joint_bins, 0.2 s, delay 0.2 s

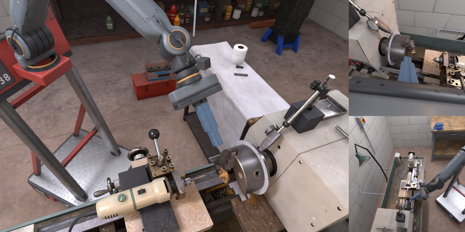R joints 3 28 93 -59 23 -95, 820 -137 314, 66 -37 -65, -59 -80 -14, 0. Torso joints 703. Camera 835 -510 778, -24 64 -73, 91 41 6

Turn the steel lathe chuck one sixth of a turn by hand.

130 131 123 137 127 116 0 128
